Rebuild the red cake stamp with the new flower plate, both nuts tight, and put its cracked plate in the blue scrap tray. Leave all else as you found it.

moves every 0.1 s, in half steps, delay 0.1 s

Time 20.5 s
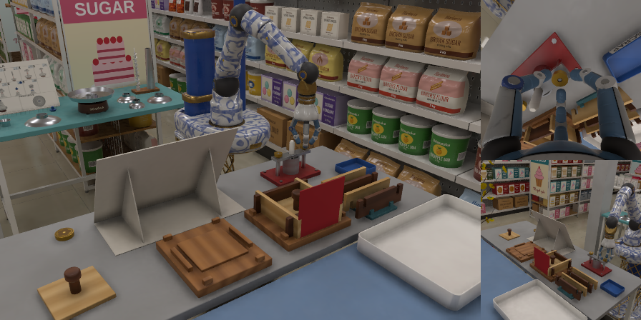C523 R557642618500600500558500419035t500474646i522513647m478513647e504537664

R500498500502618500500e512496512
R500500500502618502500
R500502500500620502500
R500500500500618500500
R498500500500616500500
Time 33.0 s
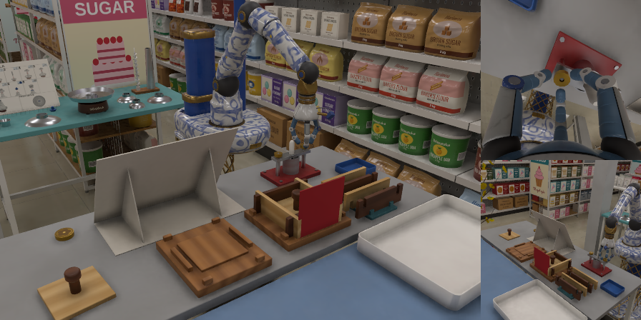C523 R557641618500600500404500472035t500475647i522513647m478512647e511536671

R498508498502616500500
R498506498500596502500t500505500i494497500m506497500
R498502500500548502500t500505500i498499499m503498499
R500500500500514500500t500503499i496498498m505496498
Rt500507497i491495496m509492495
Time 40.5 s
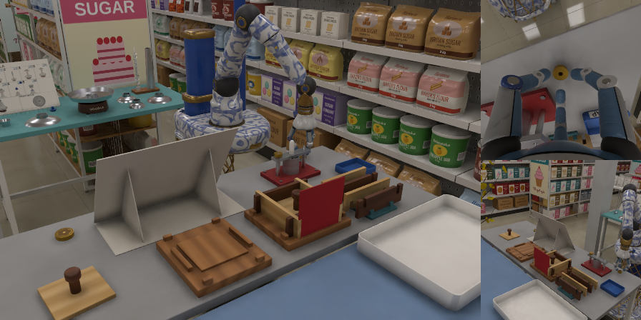C523 R561656646502600499595498469038t500473647i524514647m477513646e505536667

R475434463494586492500
R471446459494598488500
R471450457494602484500
R471450457496602482500
R471452455499602480500
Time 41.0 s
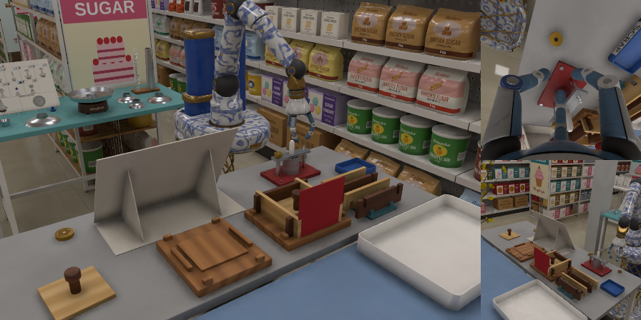C523 R553639633510599488524485404040t500472647i524514647m476514647e497528682

R469456453503604480500
R471464455507600480500
R471470453510602482500
R471476453514604484500
R471482453516604486500
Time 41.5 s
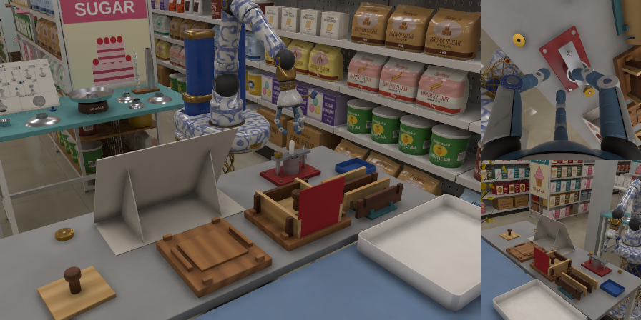C523 R546631622513598484440495420040t500472647i524514647m476514647e494527687

R471488455518602490500
R471492455520602495500
R473496453520602497500
R473500453520602499500
R473502455518602502500e513518452
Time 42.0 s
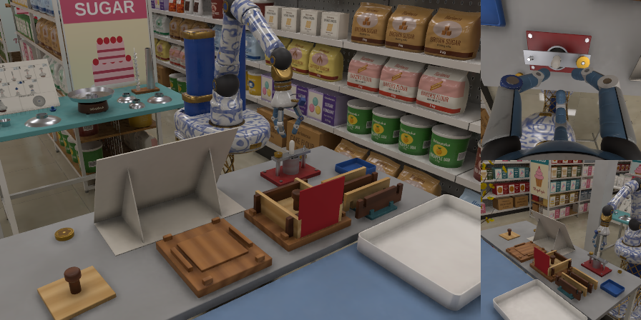C523 R538629610507599492400507505040t500472647i524514647m476514647e497530678

R473510457516600504500
R475520459514592506500
R483530470510568506500
R492534486504534504500
R498526498
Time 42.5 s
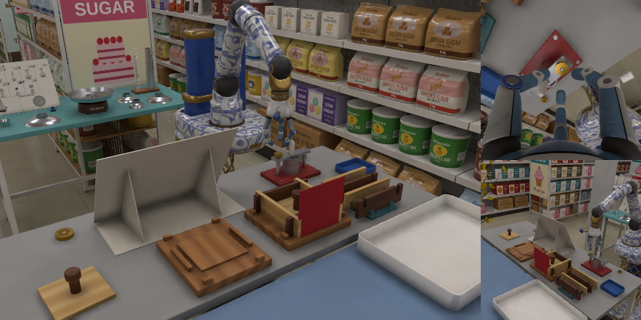C523 R532635601500600501427499568040t500472647i524514647m476514647e502535667

hold
R500502500
hold
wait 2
R498512502500500498500t500503499i498499499m502499499
R498526502t500506498i494496498m507496498
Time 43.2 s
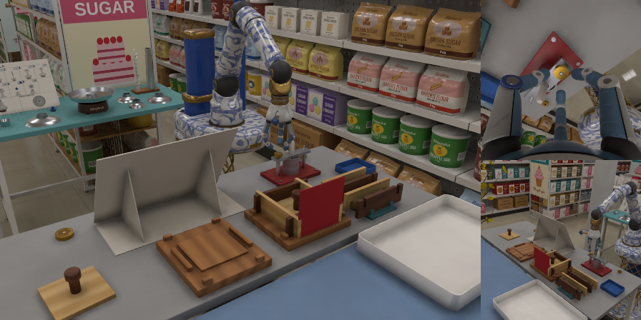C523 R532637601500600500427500568040t500472647i524514647m476514647e502536666

R498532500500498500500t500502500i499499500m502499500
R500530500498496500500t500504499i495497499m505497499
R500518500498500500500t500500501i500501501m500500501
R500506502500504500500t500504501i497499501m503498501
R500500500i498499501m503498501
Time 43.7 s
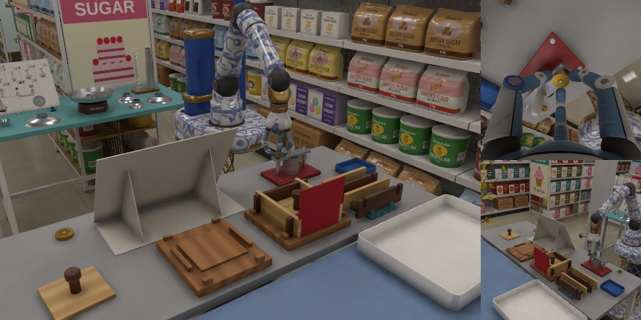C523 R532643602500600500427500568030t500477647i520512646m480511646e503537664

Rt500505500i497498500m504498500
Rt500501500i496497500m501500500
Rt500500499i498499500
Rt500506498i495497498m507496497
R500500500500496500500t500510496i491495495m512493494
R500500500500484500500t500510496
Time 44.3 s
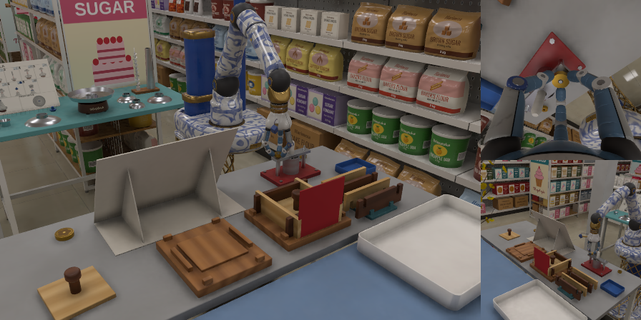C523 R532643602500600500426500568024t500480647i517510647m482510647e503537664

R500498500498444500500
R500498500498404498500i492494496
R500498500498386498500i491493495m512494494
R500498500498382500500t500510496i490492495m513493494e474502489
R500498500498382500500t500511496i488491494m515492493
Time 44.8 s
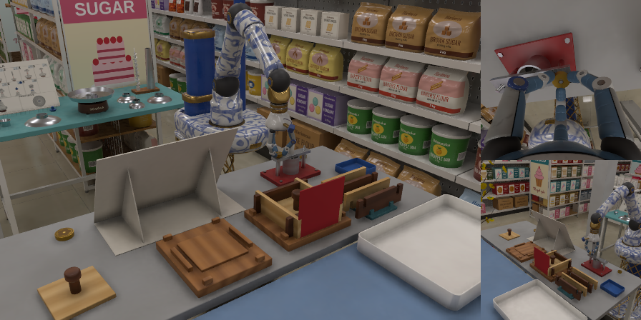C523 R532644602500600500402500479024t500480647i517510646m483510647e499537662

R500498500498380500500t500511495i487491493
R500498500498382500500
R500498500500382500500
R500498500500382498500
R500498500498380498500e470504487
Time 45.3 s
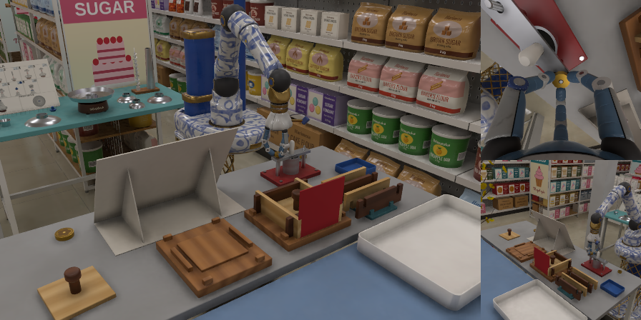C523 R532644601500600500465500406023t500481647i516511646m482510647e493538659

R500496500498380500500
R500496500498382500500
R500498502498382498500
R500496502498382498500e468510483
R500496500500382500500
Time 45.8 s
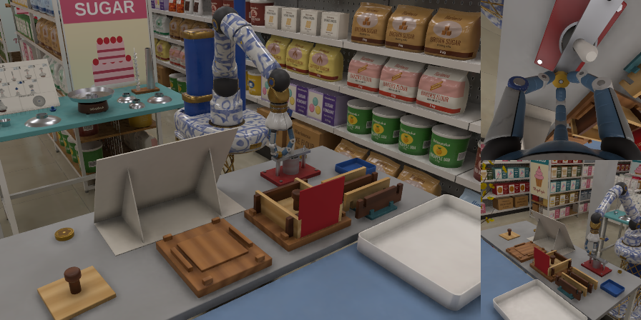C523 R532644601501600500569499428023t500481646i516511646m482510647e486540655

R500496500498380500500
R500496502498382500500
R500496502498382500500
R500498502498380500500i489490493m516492492e465522479
R500496502498380500500
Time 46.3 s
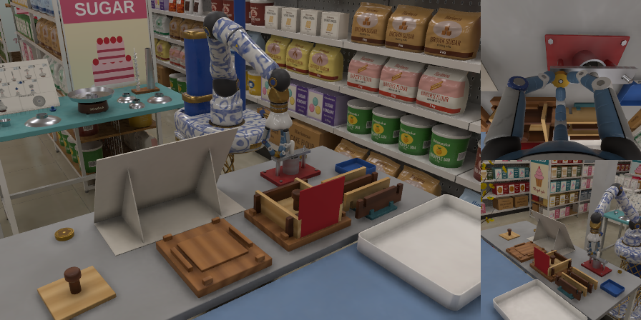C523 R532644601500600500595500531023t500480646i516510646m482510647e477544650

R498496502498382500500
R500496502498382500500
R498498502498382500500
R498500500500390500500t500508497i493495496m510495495
R498502498500436500500t500498501i499499500m501500500
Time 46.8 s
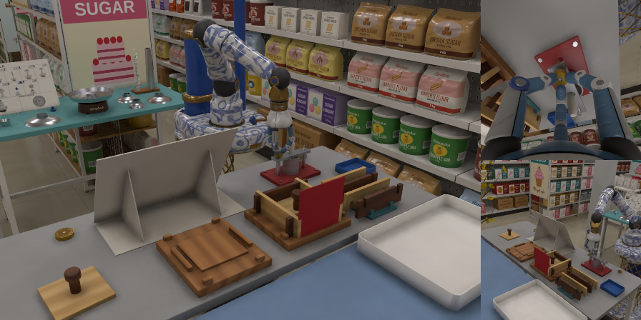C523 R532643602500600500515500599015t500485645i514508645m487508645e469551645

R498500498500492500500t500495502i502502501m496502502e492506496
R496498498500552500500t500493502m495502502e506490508
R496496498502598500500t500493501i503502500m494502501
R498496500502616500500t500495500i504502500m494501500
R500498500502618500500t500496500i504502500m494502500
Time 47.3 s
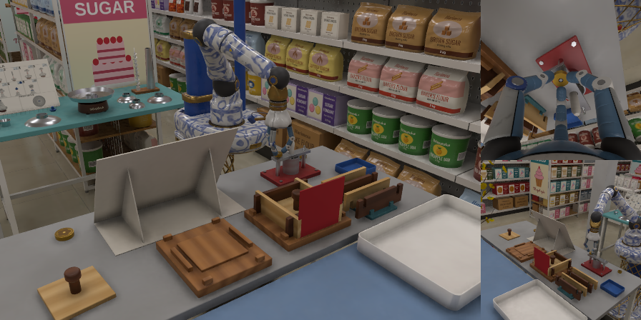C523 R531642601500600500562500578027t500478646i517510645m481511647e472547648

R500498500502620500500i504502501
R502500500502620500500i503502501m498501500e530482517
R502500500504618500500
R500500498504618500500t500499500
R498498500502620502500
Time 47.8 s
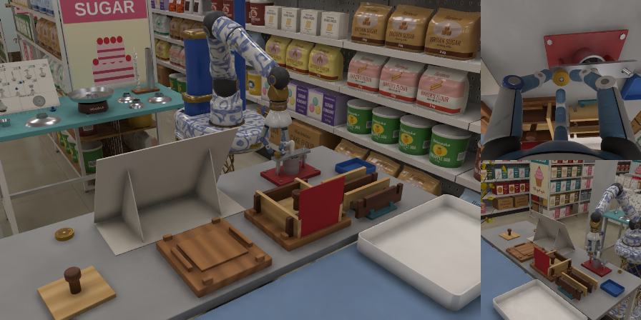C523 R532642601501600500598499478034t500475646i521512646m478512647e481542653

R500500500502618502500
R500500500502618500500i501500500
R500500500502620500500e522492513
R500500500502616500500
R498500500502618500500
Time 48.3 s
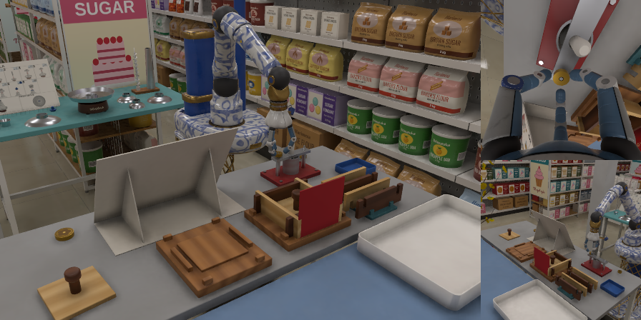C523 R532642601501600500522500403035t500474646i522512646m478512647e489539658

R500500500502620502500
R500500500502618502500
R500500500500618500500
R498500500500618500500e516496510
R500500500502620500500
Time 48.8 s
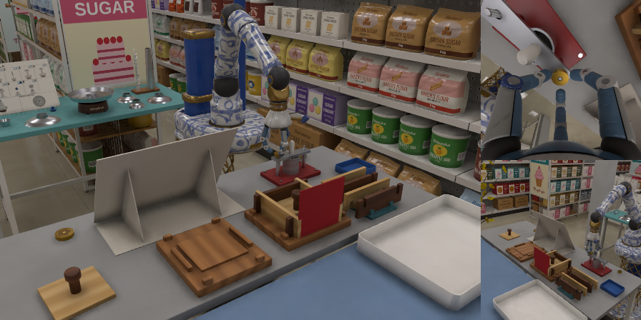C523 R531642601501600500415501447035t500474646i522512646m478512647e495537661

R500500500502618500500
R502502502502618502500
R502504502502618502500t500502500i498499500m503499500
R502508500502618500500t500504500i496498500m504498500
R500508502502610500500t500504500m504498500e516500504
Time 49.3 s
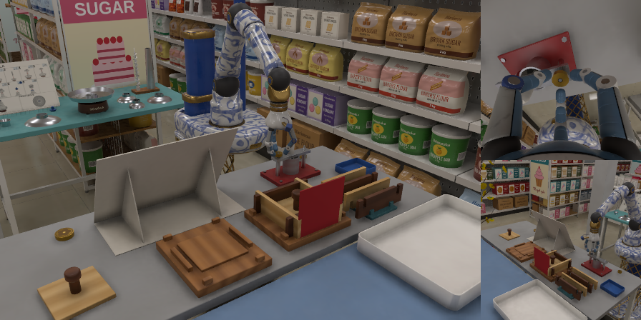C523 R532643601501600500410500544031t500476646i520512646m480512647e501537663

R500504502500568500500t500504500i496498500m504498500e508500502
R500502500500524500500t500499500i496498500m504498500
Rt500499500i501500500m504497500
Rt500504499i496498498m504497498
Rt500509497i491495495m509495495
R500500498500496500500i490495496m510495495
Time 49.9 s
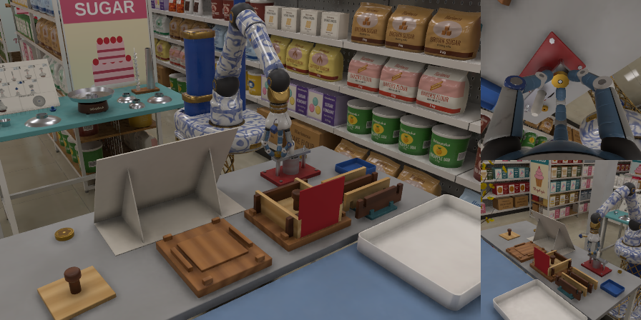C523 R532643602501600500427500569025t500479646i518510646m483510647e502537664

R500500500500484500500
R500498500498444500500m509494495
R500498500498402500500i492494496
R500498500498386500500t500507497i491494496m510494495
R502498500498382500500t500508496i490493494m512494494
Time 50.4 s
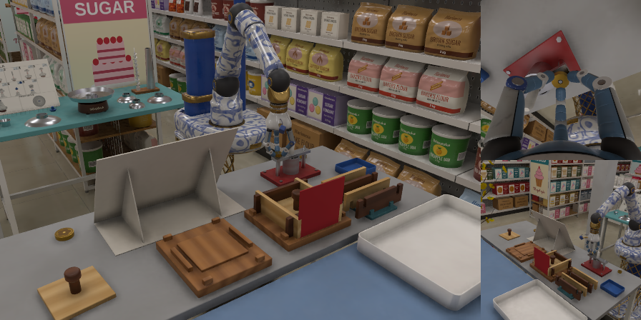C523 R532643601500600500401500513024t500479646i517510646m483509646e500537662

R502498500498380500500t500510496i488492494m513493493e474502487
R500498500498380498500
R500498502498382498500m513492493
R500498502498382500500m513493493
R500498500498382500500
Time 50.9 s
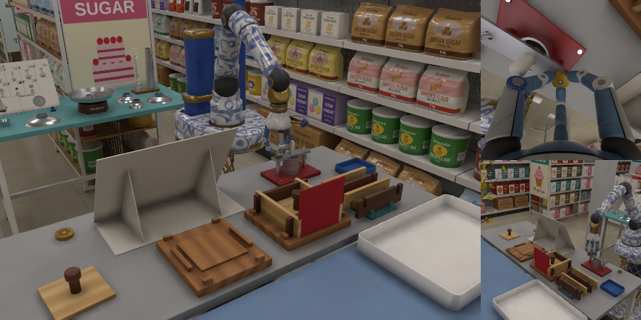C523 R532644601500600500436500423023t500480646i518510646m484510646e494538660

R500498500500380500500
R500496502500380500500e470508485
R500498502498384498500i487492493
R500496502498382498500
R500496502498382500500
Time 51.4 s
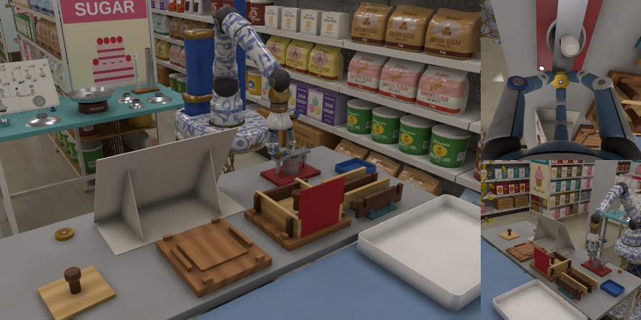C523 R532644601501600500542500409024t500480646i517511646m484510646e487540656

R500498500498380500500
R498496500498380500500e466514481
R498496500498382500500
R500496500498382500500
R500496502498380500500
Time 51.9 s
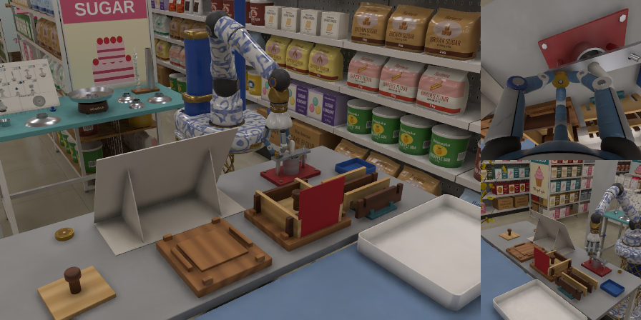C523 R532644601500600500600500498024t500480646i517511646m483510646e479543651

R500496500498380500500e465522479
R498496500498382500500
R498496500498382498500
R500496500498382498500
R500494500498392500500t500507497i490494495m511495495
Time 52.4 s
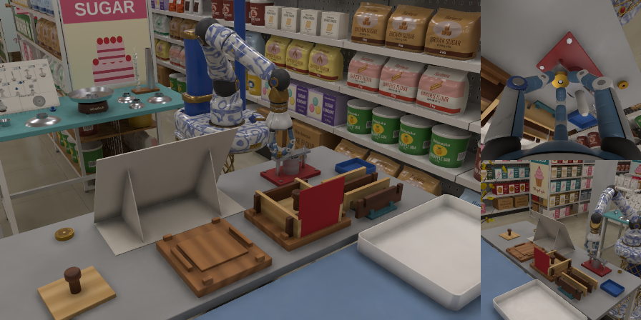C523 R532644601501600500545500589024t500480646i517511646m483510646e470550645

R500494500500436500500t500502499i497498499m504498499
R498494500500490500500t500499500i501500500m499500500
R498490500500552500500t500499500i501500500m499500500e508486510
R498492500502598500500t500498500i502501500m498501500e520476519
R498496500502616500500t500497500i503502500m497502500e529472523
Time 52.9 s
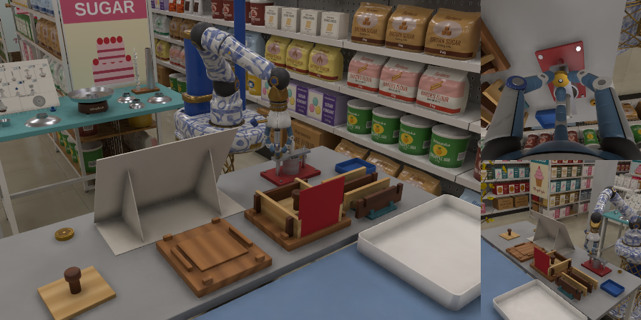C523 R532642601500600500533500594026t500479646i518511646m482510647e470549646

R500498500502618502500t500497500i503502500m497502500
R500498500502618500500t500497500m497501500
R500500500502620500500i502500500m498501500
R500500500502620500500e530484517
R500500500502620500500i501500500
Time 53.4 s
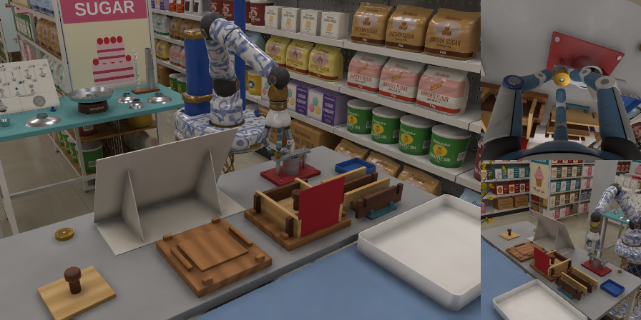C523 R531642601500600500599500511034t500475646i521513646m478513647e479542652

R498500500502618500500
R500500500502618500500
R500500500502618500500
R500498500502620500500e524492513
R500498500502618500500
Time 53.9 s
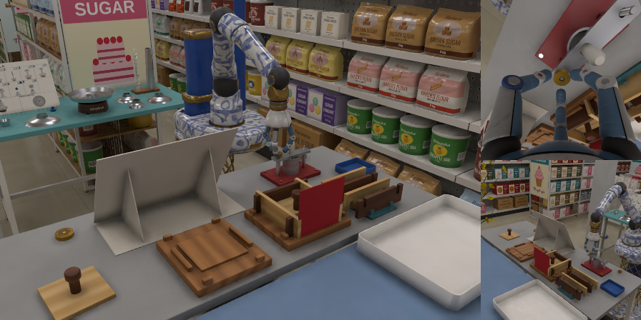C523 R531642601500600500553500415035t500475646i522513646m478513647e487539657

R500500500502618500500
R500500500502618500500
R500500500502618500500
R500500500502618500500
R500500500502616500500e518496508
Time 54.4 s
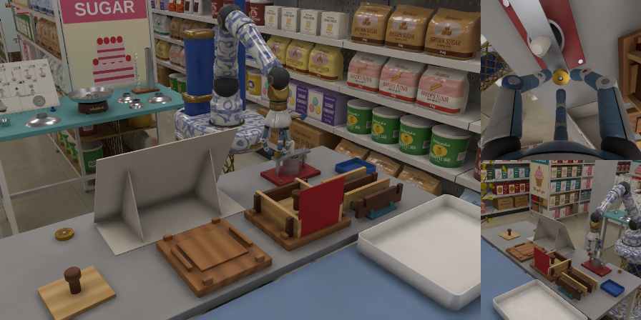C523 R531642601501600500446500416035t500475646i522513646m478513647e494537661

R500500500502618502500
R500500500502620502500
R502502500502620500500
R500506502500616500500t500502500i498499500m503498500
R500508502502616502500t500504500i496498500m505497500e518500506
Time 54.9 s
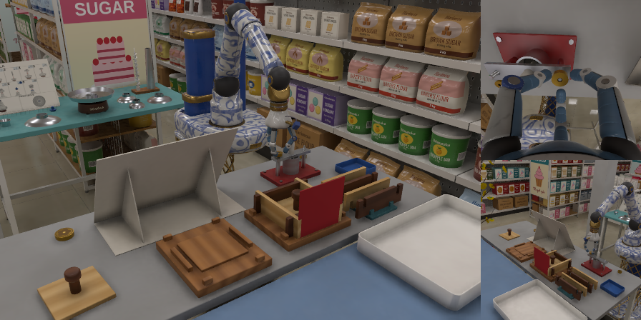C523 R532642601501600500401501512035t500475646i522513646m478513647e500537663

R502508502502610502500e516502502
R502504500500570500500t500504501i496498500m505497500
R500502500500524500500t500499500i496497500m501500499
Rt500501499i498499499m503498498
R500500500500500500500t500506497i493496496m508495496
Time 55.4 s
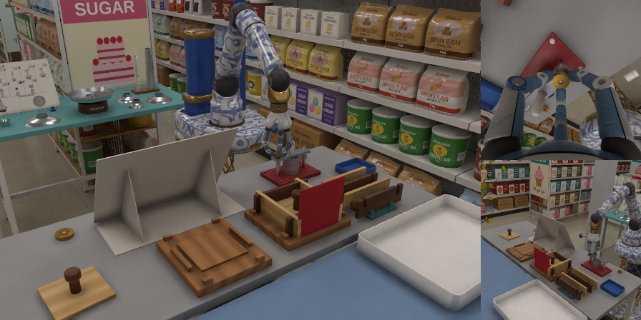C523 R532643601500600500427500569026t500478646i518510647m482510647e502537663

Rt500510496i488494494m514492494
Rt500511496i487493493m515492493
R500498500500494500500t500510496m514492493
R500498500500482500500
R500498500498444500500
R500498500498404500500
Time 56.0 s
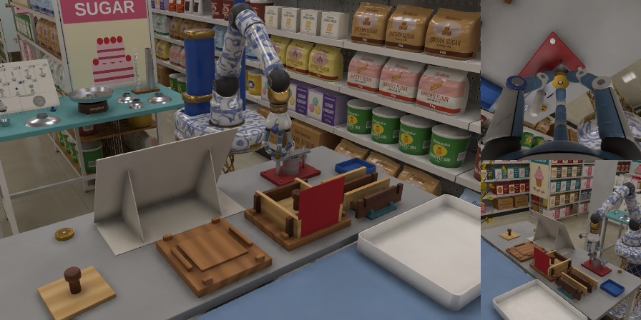C523 R532644601500600500420500560023t500479646i517509646m483510646e501537663

R500498500498386500500
R500498500498382500500
R500498502498382500500
R500498502498382498500e472504487
R500498502500380498500
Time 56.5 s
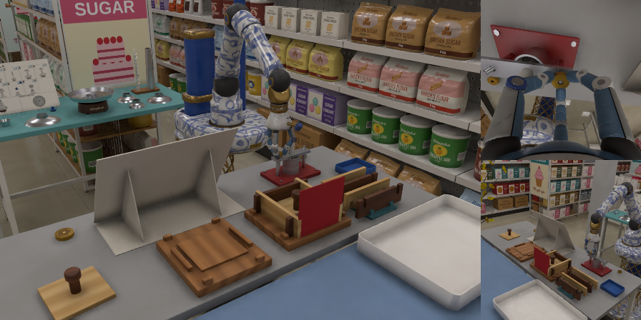C523 R532644601500600500409500459023t500480646i517509646m483510646e496537661

R500496502498380500500
R500496502498380500500
R500498502498382500500
R500496500498380500500e470508485
R500496500500382498500
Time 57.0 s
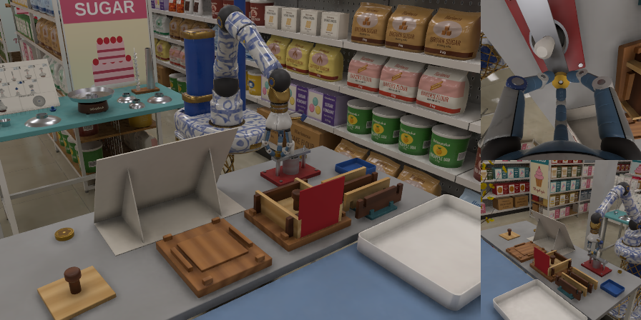C523 R532644601500600500498500400023t500480646i517510646m483510646e489539657

R498496500500382498500
R498496502498380500500
R500496502498382500500
R500496500498380498500e466514481
R500496500498380498500
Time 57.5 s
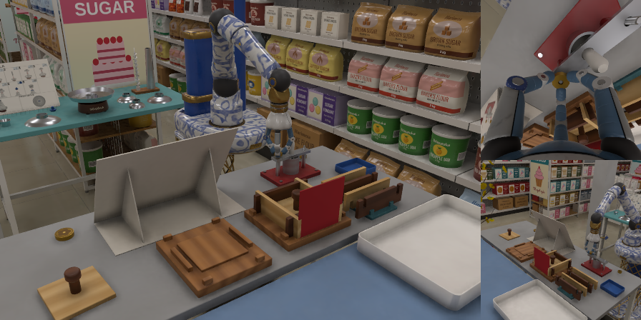C523 R532644601500600500589500455023t500480646i517509646m483510647e481542653

R498496500498382500500i487494494m515492492
R500496500498384500500
R500496500498382500500e465524479
R500496500498380500500
R500494500498382500500
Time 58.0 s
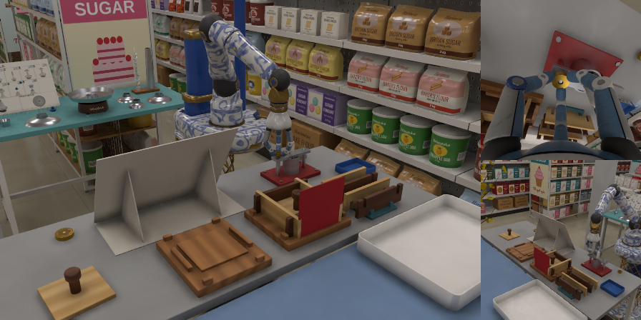C523 R532644601500600500579500561023t500480646i517510646m483510647e473548647

R500494502498382498500
R500494502498390498500t500507497i490495495m511494494
R498492500500438500500t500502499i497499499m504498498
R498490500500492500500t500499500i501500500m500501500
R498488500500552500500i502501500m500501500e508486510
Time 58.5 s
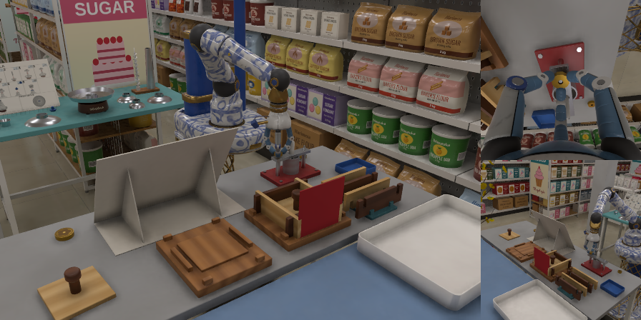C523 R532643601500600500510500600025t500479646i517510646m482511647e468552644

R498492500502596500500t500498500i502501500m499501500
R500496500502616500500t500497500i503502500m497501500
R500498500502620500500t500497500i503502500m496502500
R500500500502618500500i503502500
R500500500504618500500t500498501m498501500e530482517
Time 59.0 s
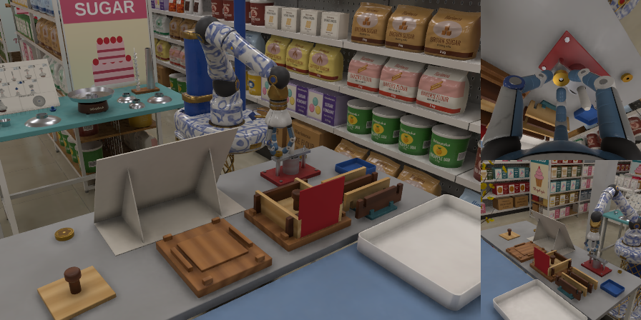C523 R532642601501600500590500543032t500476646i521512646m479513647e475545650

R500500500504618500500
R498500500502616502500
R500500500502618502500
R500498500502618500500e526488515
R500498500502616500500
